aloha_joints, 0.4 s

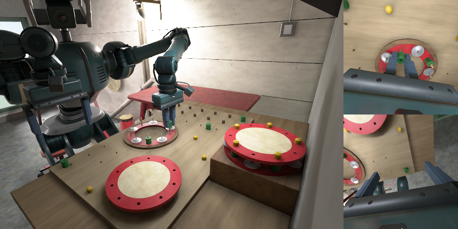R joints 121 52 -105 119 -69 90 -115, 375 -198 164, 0 0 -100, 0 -100 0, 110. L joints 109 31 -112 102 -76 76 -120, 450 117 72, 0 0 -100, -9 -100 0, 18. Torso joints 271. Base. Camera 869 -348 376, -60 69 -40, 77 64 -5
[1.909, 0.550, -1.955, 1.777, -1.322, 1.319, -2.096, 0.16, 2.107, 0.909, -1.830, 2.082, -1.205, 1.564, -2.013, 1.00, 0.271, 0.000, 0.000, 0.000]

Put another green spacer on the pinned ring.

[1.867, 0.540, -2.004, 1.784, -1.373, 1.244, -2.080, 0.09, 2.108, 0.909, -1.830, 2.082, -1.204, 1.565, -2.013, 1.00, 0.270, 0.000, 0.000, 0.000]
